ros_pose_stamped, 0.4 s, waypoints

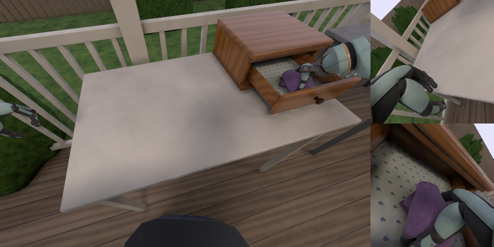R 684 -428 850, 0 0 -100, 98 -21 0, 81, tips 13 -10 103, 18 89 104, 4 90 105. L 399 450 915, 0 0 -100, -92 40 0, 28, tips 13 -19 104, 17 -60 105, 4 -60 105. Base. Head 2 41. Camera 208 4 1243, 56 3 -83, 4 -100 -1
right_pose: {position: {x: 0.6838, y: -0.4279, z: 0.8498}, orientation: {x: -0.778, y: -0.628, z: -0.002, w: 0.001}}
right_gripper: {position: 0.0806}
right_thumb: {thumb_x: 0.0131, thumb_y: -0.0101, thumb_z: 0.1029}
right_index: {index_x: 0.0180, index_y: 0.0895, index_z: 0.1038}
right_middle: {middle_x: 0.0036, middle_y: 0.0896, middle_z: 0.1048}
left_pose: {position: {x: 0.3995, y: 0.4504, z: 0.9152}, orientation: {x: -0.547, y: 0.837, z: -0.002, w: 0.001}}
left_gripper: {position: 0.0283}
left_thumb: {thumb_x: 0.0128, thumb_y: -0.0189, thumb_z: 0.1042}
left_index: {index_x: 0.0174, index_y: -0.0599, index_z: 0.1052}
left_middle: {middle_x: 0.0036, middle_y: -0.0597, middle_z: 0.1046}
base: {forward: 0.0000, left: 0.0000, turn_left: 0.000}
head: {pan: 0.038, tilt: 0.714}

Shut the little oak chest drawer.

right_pose: {position: {x: 0.6753, y: -0.4292, z: 0.9166}, orientation: {x: -0.777, y: -0.630, z: -0.005, w: -0.002}}
right_index: {index_x: 0.0181, index_y: 0.0903, index_z: 0.1044}
right_middle: {middle_x: 0.0038, middle_y: 0.0895, middle_z: 0.1050}
left_pose: {position: {x: 0.3994, y: 0.4505, z: 0.9152}, orientation: {x: -0.547, y: 0.837, z: -0.002, w: 0.001}}
left_gripper: {position: 0.0288}
left_thumb: {thumb_x: 0.0123, thumb_y: -0.0178, thumb_z: 0.1045}
left_index: {index_x: 0.0179, index_y: -0.0604, index_z: 0.1056}
left_middle: {middle_x: 0.0036, middle_y: -0.0598, middle_z: 0.1046}
